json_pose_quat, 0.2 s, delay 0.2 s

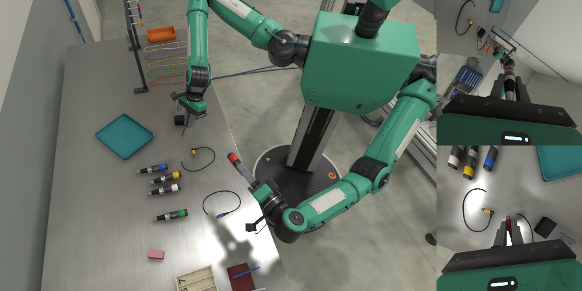R 324 -552 99, 30 -15 -94, -43 -90 1, 11. L 559 -269 239, -62 -78 1, 33 -25 91, 25. Camera 999 -200 936, -57 -19 -80, -31 95 0
{"right": {"position": [0.324, -0.552, 0.099], "rotation": [0.041, 0.961, -0.218, 0.166], "gripper": 0.011}, "left": {"position": [0.559, -0.269, 0.239], "rotation": [0.605, 0.700, -0.085, -0.370], "gripper": 0.025}}

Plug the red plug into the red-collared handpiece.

{"right": {"position": [0.330, -0.545, 0.169], "rotation": [0.019, 0.981, -0.094, 0.168], "gripper": 0.000}, "left": {"position": [0.560, -0.269, 0.239], "rotation": [0.606, 0.699, -0.085, -0.370], "gripper": 0.000}}
